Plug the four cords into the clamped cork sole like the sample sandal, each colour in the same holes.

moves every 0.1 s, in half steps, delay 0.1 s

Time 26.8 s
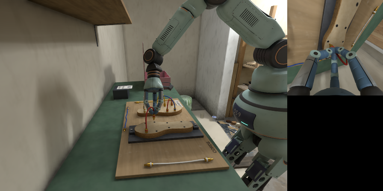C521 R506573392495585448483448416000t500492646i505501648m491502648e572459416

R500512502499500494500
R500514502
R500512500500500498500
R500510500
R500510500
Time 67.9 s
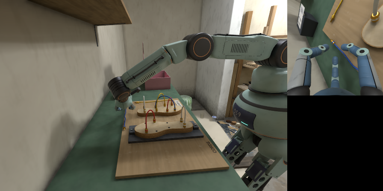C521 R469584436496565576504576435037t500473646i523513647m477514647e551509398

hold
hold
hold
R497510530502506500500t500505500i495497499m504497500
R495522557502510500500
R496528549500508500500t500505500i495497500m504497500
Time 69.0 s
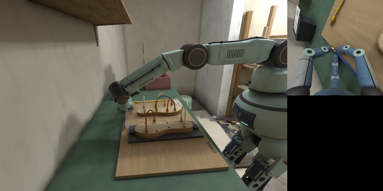C521 R470590446500564577500577436016t500483645i513508644m486508644e549515403

R516500499i506503503
R514498499
Rm496503502
hold
R502502500m497503502
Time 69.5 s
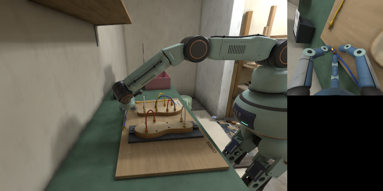C521 R473590446500564577500577436024t500480646i517510647m483509646e550510403

hold
hold
R496506498500494500500t500505500i495498500m504499500
R494510497500488500500m505498500
R494512497t500505500i495498500m505499500
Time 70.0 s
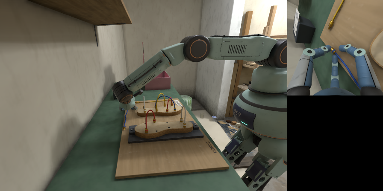C521 R472590446499564577501577436023t500481647i517509647m482509647e550509402

R494510501t500505500i495499500m505500500
R494510503t500505500i495500500m505500500
R496508502t500505500i495500501m504501501
R496508502t500505500i496501501m504501501
Rt500500499i495501501m504501501
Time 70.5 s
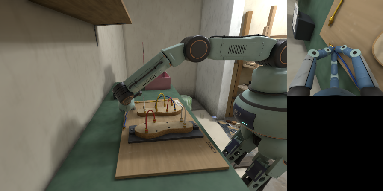C521 R471592445496564577504577436005t500489647i510502646m490503646e550510402

R498502502t500499499i495500500m504501501
R498496504i494500500m504500501
R496486504i493499499m505500500
R494476505i492498499m507499500
R496476502i492498498m508498499
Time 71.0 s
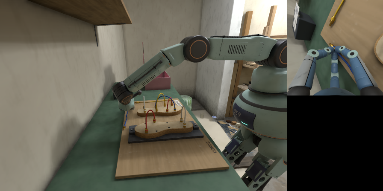C521 R470590446496564577504577436004t500488646i508502649m492503648e550509403

R496480502t500501500i492498496m506499497
R498488502t500507497i485494491m513495492
Rt500512494i478490485m520491486
Rt500515492i473488481m525488482
R500500500
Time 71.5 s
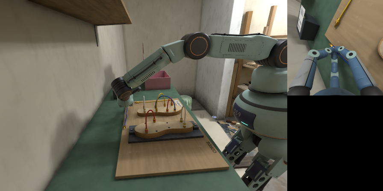C521 R470586446496564577504577436000t500491645i507501648m493501648e550507403

hold
Rt500513493
R500496498
R496478496492500501500
R491458491484500501500
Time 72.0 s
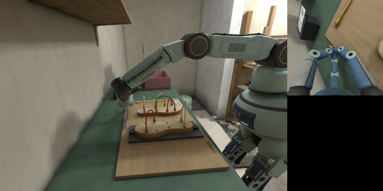C521 R469584446496566575503575434000t500492645i506501648m494501648e550505403

R488440481474498502500
R485432469464496501500
R484430459456494502500
R483436449452492502500i475488482
R485442441448490505500
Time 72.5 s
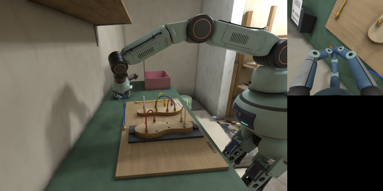C521 R465568436491587548506549413000t500492645i506501648m494501648e554489407

R488450437446490507500
R494458430448494507500
R499466424450498502500
R509478423450500498500
R521486424447500493500
